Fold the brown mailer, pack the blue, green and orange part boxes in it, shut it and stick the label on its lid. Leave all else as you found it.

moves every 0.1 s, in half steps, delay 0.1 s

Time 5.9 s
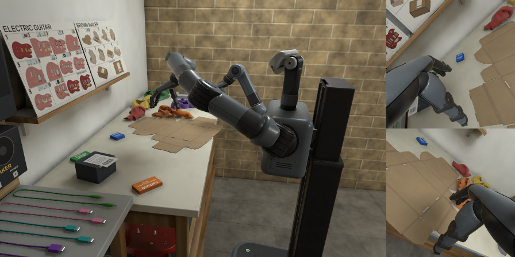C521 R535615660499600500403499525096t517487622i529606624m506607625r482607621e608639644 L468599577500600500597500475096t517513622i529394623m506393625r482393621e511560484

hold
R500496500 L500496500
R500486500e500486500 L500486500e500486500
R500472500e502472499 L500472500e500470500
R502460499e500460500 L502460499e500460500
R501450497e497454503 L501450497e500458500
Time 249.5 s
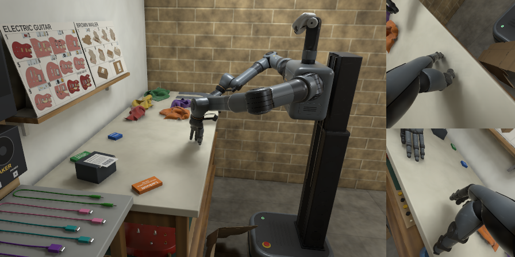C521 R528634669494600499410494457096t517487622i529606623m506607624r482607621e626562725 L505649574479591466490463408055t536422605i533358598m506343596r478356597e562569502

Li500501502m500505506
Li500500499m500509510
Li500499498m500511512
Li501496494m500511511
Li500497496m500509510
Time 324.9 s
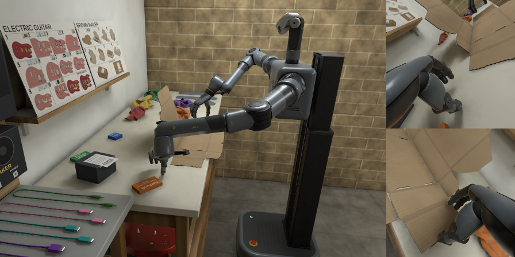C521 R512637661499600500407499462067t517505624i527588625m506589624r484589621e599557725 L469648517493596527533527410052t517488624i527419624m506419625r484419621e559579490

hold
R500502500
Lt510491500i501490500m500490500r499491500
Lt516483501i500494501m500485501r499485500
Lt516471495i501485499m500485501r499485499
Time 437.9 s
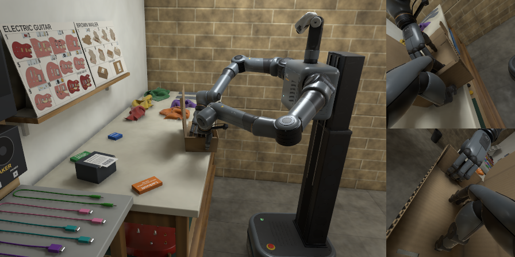C521 R508649608487599499483497401095t517492622i528599625m506607625r482607621e569565693 L518649567500600500506500400009t523455617i526429626m506429624r485428620e587593490

Ri498491502
Rt501501500i498490502 Lt500487494i499509498m500500501r500499501
Ri498490502 L495494510t496498501i499517495m500504499r500500501
Ri498492502 L495492510t498486495i498523492m500508498r500503500
Ri498492502 L494492506t500479490i498523492m500509497
Ri498491502 L494492502t502473486i499515495m500506498r500504499
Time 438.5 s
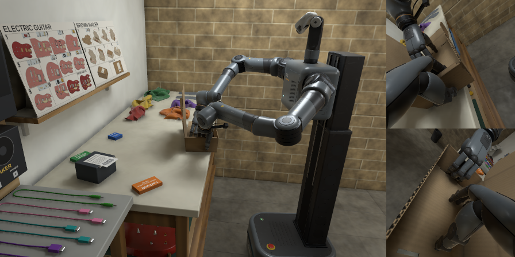C521 R508649608487599500483497401094t517493622i528600625m506607625r482607621e569565693 L519648567500600500506500400005t520458620i525438624m506435622r485430620e587593490

Rt502500501 Lm500503499r500503500
Ri498492501 L493490505t503474486i499516495
Rt502500500i499493501 L494488506i499517494m500505499r500502500
R501530508i499493501 L494486506i499518494r500503500
Ri499493501 Lt504473485m500506499
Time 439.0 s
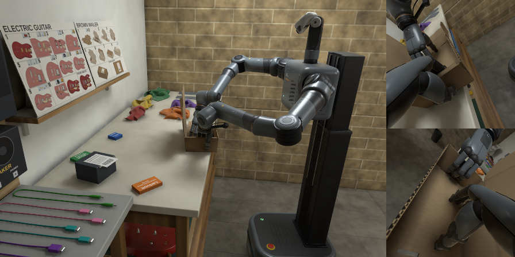C521 R508649608487599499483497401095t518492622i528600625m506607625r482607621e569565693 L519648567500600499506499400004t520456620i525437625m506435623r486433620e587593490

R503530508t501500500i498492502
Ri498491502
Ri498492502 Lt505472484i498518494r500503499
Ri498492501
Ri499492501
Ri499492501 Lt505471483
Ri498492502
Ri498492502
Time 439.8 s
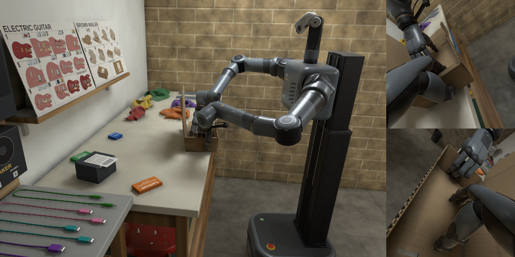C521 R508649608487599499484497401095t518491622i528599625m506607625r482607621e569565693 L519648567500600499506499400004t520456621i525437625m506435624r486433620e587592490

Ri498491502
Rt500501500i498492502 Lt506471482
Ri498492502
Ri498492502
Ri499492501
Ri499493501
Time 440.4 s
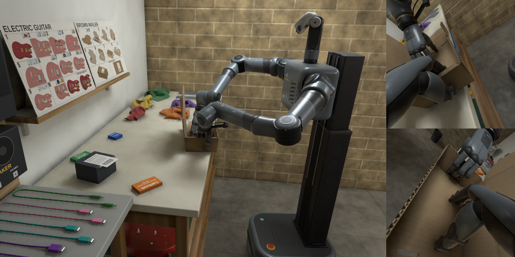C521 R508649608487599499483497401095t518492622i528599626m506607625r482607621e569565693 L519648567500600499506499400004t521456621i525437625m506435624r486433620e587592490

Ri499494501 Lt506470481r500502500
Ri499494501
Ri499494501
Ri499494501
Ri499494501
Ri499493502
Ri498492502 Lt506469480i499517494r500503499
Ri498492502
Ri499493501
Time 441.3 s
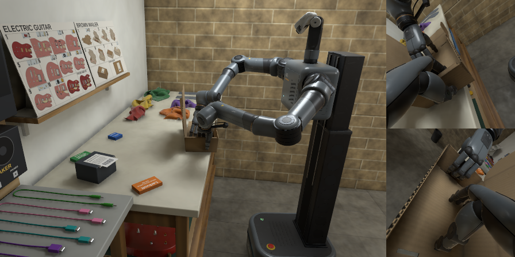C521 R508649608487599499483497401095t518492622i528599625m506607625r482607621e569565693 L519648567500600499506499400004t521456621i525437625m506435624r486433621e587592490

Ri499494501
Ri499494501
Ri499494501 Lt507469479
Ri499494501
Ri499493501
Ri498492502
Ri498493502
Ri498492502
Ri498492501
Ri498492501
Ri499493501
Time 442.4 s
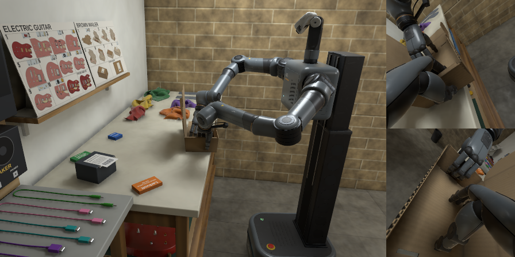C521 R508649608487599499483497401095t518492622i528599625m506607625r482607621e569565693 L519648567500600499506499400004t521456621i525436625m506435624r486433621e587592490

Ri498491502
Ri498490502
Ri498490502
Ri498491502 Li499516494r500502500
Rt500501500i498491502
Ri498492502
Ri498492501 Li499516495m500507497r500503499
Ri498492501
Ri499493501
Ri498492501
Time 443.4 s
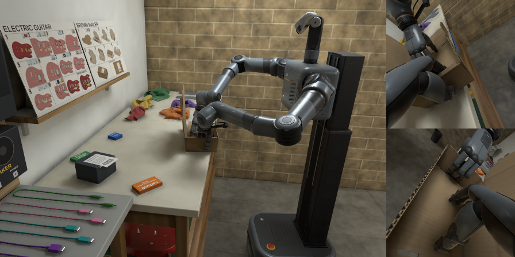C521 R508649608487599499483497401095t517491622i528599625m506607625r482607621e569565693 L519648567500600499506499400004t521456621i525436626m506435624r486433621e587592490

Ri498491502
Ri498491502
Ri498490502
Ri498492502
Ri498492502
Ri498492501
Ri498492501
Ri499493501
Ri498492502
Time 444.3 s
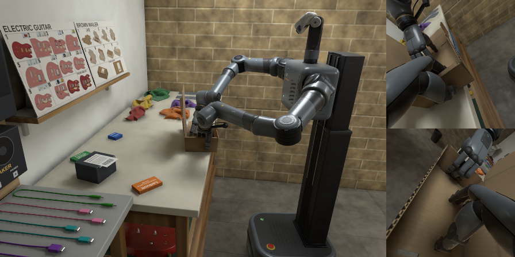C521 R508649608487599499483497401095t517491622i528599625m506607625r482607621e569565693 L519648567500600499506499400004t522456621i525436626m506435624r486433621e587592490

Ri498492502
Ri498492501
Ri498493501
Ri499493501
Ri498492502
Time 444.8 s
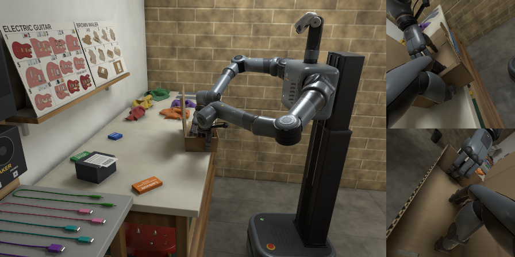C521 R508649608487599499483497401095t517491622i528599625m506607625r482607621e569565693 L519648567500600499506499400004t522456621i525436626m506435624r486433621e587592490

Ri498491502
Ri498491502
Ri498492501
Ri498492501
Ri498493501
Ri498491502
Ri498492502
Ri498491502
Ri498492502
Ri498492501
Ri498492501
Ri498492501
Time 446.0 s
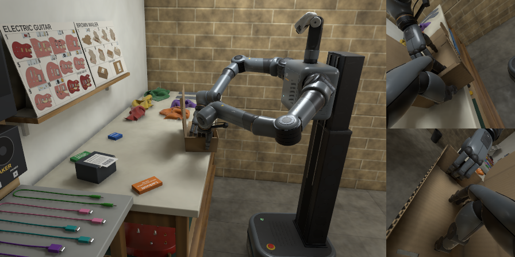C521 R508649608487599499483497401095t517491622i528599625m506607625r482607621e569565693 L519648567500600499506499400004t522456621i525436626m506435624r486433621e587592490

Ri498492502
Ri498490502 L494490506t504476486i499512496m500505498r499502500
Ri498491502 L494492506t501491496i500504499m500502499r500501500
Rt501500500i498492501 L494496506t500501500i500499500m500499500r500499500
Ri498492501 L494500506t500501500i500499500m500499500
Ri498492501 L493500505500498500500t500501499i500498500m500498500r500497500
Ri498490502 L491472510497496499500t500500499i500497500m500497500r500497500
Ri498489503 L490440514496496499500t500502499i500495500m500496500r500496500
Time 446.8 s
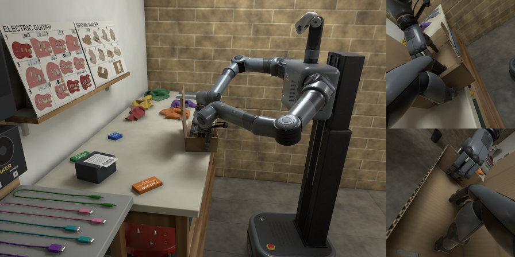C521 R508649608487599499483497401095t517491622i528600625m506607625r482607621e569565693 L518647568500600499507499400010t521461622i525434626m506433624r485431621e586592490

Ri498489503 L492422513494498500500t501500499m500498500r500498500e480462499
Ri498492502 L496424506491500499500i500498500m500501500r500501500
Ri499493501 L495448487486500497500t501495498m500503500r500503500
Ri499494501 L494480472482500496500t500501500m500504501r500504500
Ri499495500 L494506479489500498500t497507502i500502500
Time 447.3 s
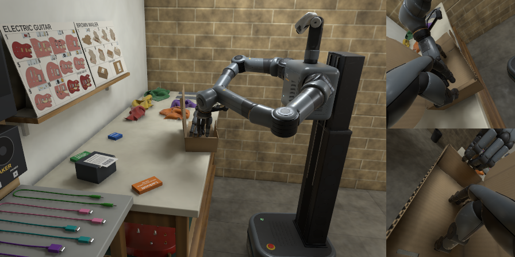C521 R508649608487599499483497401095t518492622i528599626m506607625r482607621e569565693 L517630567501599489508489401014t522462621i526430626m506432624r485431621e582583490

Ri499495501 L495522491t496509502i500502499
Ri499495501 L495528498t496507502i500503499
Ri499494502 L496526499t498505501m500499500
Ri499494501 L497524497
Ri498493501 L495522493m500495503
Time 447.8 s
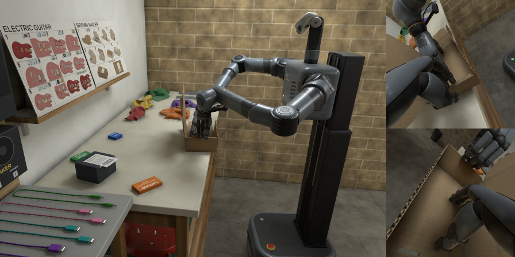C521 R508649609487599500483498401095t518492622i529601625m506607625r482607621e569565692 L517633566500599487508487401020t517472623i525433625m506438622r486433621e582584490

Ri498493501 Lm500494504
Ri498493502 Lm500493505
Ri498492502 Lm500492505
Ri498491502 Lm500491505
Ri498491502 Lm500490506
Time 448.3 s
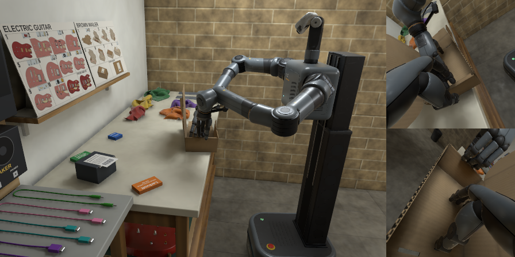C521 R508649609487599500483498402096t518492622i529601625m506607625r482607621e569565692 L517633566500599487508488401020t517472623i525433625m506438622r486433621e583584490

Ri498491502 Lm500489506
Ri498491502 Lm500488506
Ri498491502 Lm500488506
Rt500500501i498491502 Lm500487506
Ri498491502 Lm500486506
Ri498491502 Li500501500m500486506
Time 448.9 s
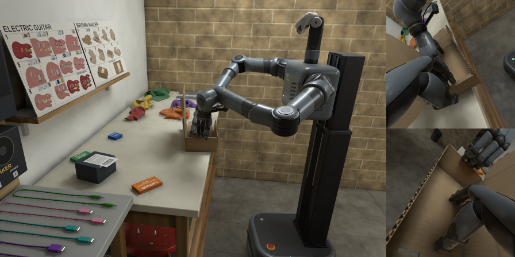C521 R508649608486599500483497402096t518491622i528600625m506607625r482607621e569565692 L517632566500599488508488401021t517472623i525433625m506437623r486433621e583584490

Ri498491502 Lm500485506
Ri498491502
Rt500500499i498492501 Lm500484506
R500530506i498492501 L496524495m500483506
Ri498492501
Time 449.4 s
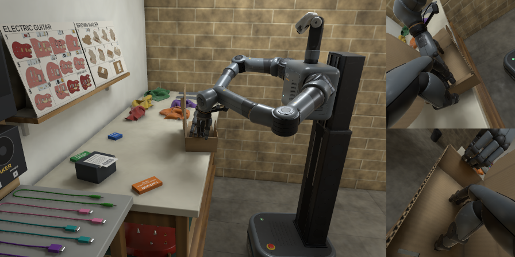C521 R508649608486599500483497402096t518491622i528600625m506607625r482607621e569565692 L517632566500599487508488401021t517473623i525433625m506436623r486433621e583584490

Ri498491502 Lm500482506
Ri498491502 Li500502499
Ri498490502 Lm500481506
Ri498490502
Ri498490502 Lm500481507
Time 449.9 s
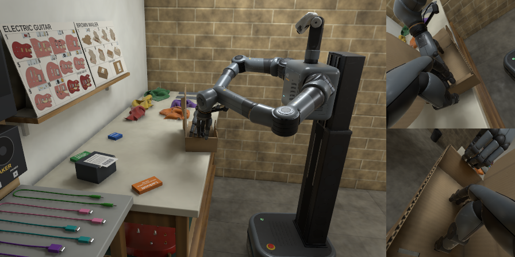C521 R508649609487599500483497402096t517491622i529601625m506607625r482607621e569565693 L517632566500599487508488401022t517473623i525433624m506435623r486433621e583584490

Ri498490502 Lm500481507
Ri498490502 Li500501500m500480507
Ri498490502
Ri498490502 Lm500480506
Ri498490502
Ri498490502 Lm500479506
Ri498490502 Li500500501
Ri498490502
Ri498490502
Ri498490502 Lm500479505
Ri498490502
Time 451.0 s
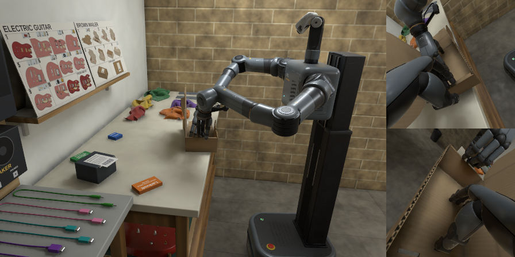C521 R508649608486599500483497402096t517491622i528600625m506607625r482607621e569565693 L517632565500599488508488401022t517473623i525434625m506434625r486433621e583584490

Ri498490502 Lm500479505
Ri498490502
Ri498490502 Lm500478505
Ri498490502
Ri498490502 Li500500499
Ri498490502
Ri498490502
Ri498490502 Lm500478505
Ri498490502
Ri498490502
Ri498490502 Li500500501m500478505
Ri498490502
Ri498490502
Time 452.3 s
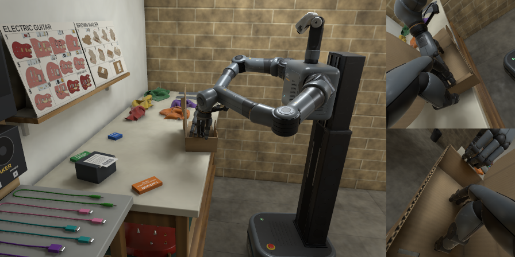C521 R508649608486599500483497402096t517491622i528600625m506607625r482607621e569565693 L517632565500599487508488401022t517473623i525434625m506434624r486433621e583584490

Ri498490502 Li500499500
Ri498490502
Ri498490502 Lm500478505
Ri498490502
Ri498490502
Ri498490502
Ri498491502
Ri498491502
Ri498491502
Ri498491502
Ri498490502
Ri498490502 Li500500501
Ri498491502
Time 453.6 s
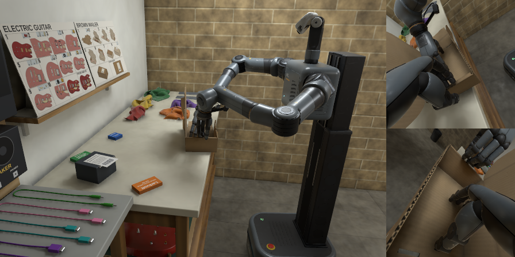C521 R508649608486599500483497402096t517491622i528600625m506607625r482607621e569565693 L517632565500599487508488401023t517473623i525433625m506433624r486433621e583584490

Ri498491502
Ri498491502
Ri498491502
Ri498491502 Li500499500
Ri498491502
Ri498492501
Ri498492501 Li500499500
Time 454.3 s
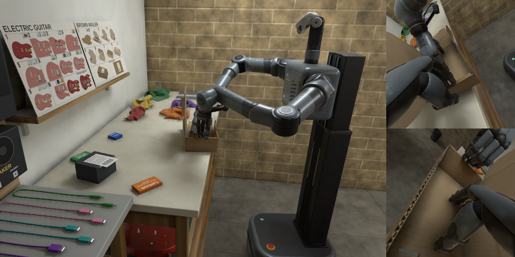C521 R508649608486599500483497402096t517491622i528600625m506607625r482607621e569565693 L517632565500599488508488401023t517473623i525433625m506433625r486433621e583584490

Ri498493501 Lm500479505
Rt500498501i498492502
R499518504t500498500i498491502 L496524499t500503500i500496500m500475504r500497500
R495480504511498496500t500499500i498491502 L496510499t500509500i501489499m500468502r499491500
R496436506511498496500t500498500i498491502 L496494501t500514500i502481499m500461500r499486500
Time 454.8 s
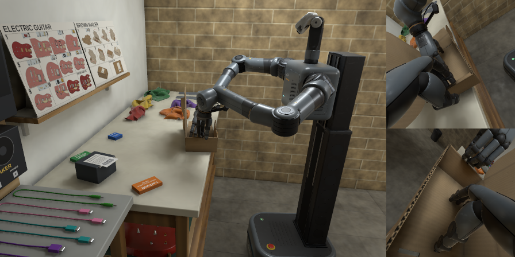C521 R508647609488599502483500401095t517490622i528595626m506607625r482607621e569564693 L517631565500599487508487401031t517476623i526429625m506427625r485430621e583584490

R500402513515498495500i500502500e506440504 L497482510t500518500i502481499m500461497r499484500
R516404528520500491500t500498500i501511498e511436507 L500476517502500499500t500519500i502484500m500464492r498483500
R534424547521500488500i501512497e521446518 L498476524506500500500t500519500i501486501m500490497r498483500
R548450563521498486500i501509497e532458529 L496484529509500501500t500516500i501488501m500503501r499485500
R555472576517498483500e539470537 L493490534509500501500t500515498i501490500m500509504r499488500
